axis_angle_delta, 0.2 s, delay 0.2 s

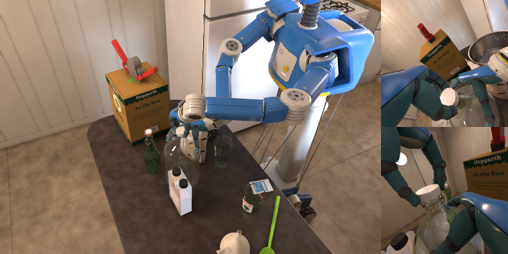R 689 255 1108, 60 60 -52, 71 -71 1, 96, tips 17 -23 117, 21 109 122, 4 117 117. L 689 253 1196, -1 0 -100, -43 90 0, 36, tips 15 -17 124, 23 -69 125, 6 -68 125. Base. Camera 867 1067 2017, -19 -70 -69, -97 26 0

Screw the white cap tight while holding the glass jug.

right position: -0.2 0.2 -0.2; rotation: 0.00 0.16 0.99 0.3; thumb: -0.4 1.1 0.4; index: -0.1 -1.5 0.5; middle: 0.0 -1.0 0.4
left position: -0.2 0.0 0.0; rotation: 0.01 0.00 -1.00 23.9; gripper: 2.1; thumb: 0.0 -0.9 -0.1; index: 0.0 0.5 -0.1; middle: 0.0 0.3 -0.1
base: 0.0 0.0 0.0
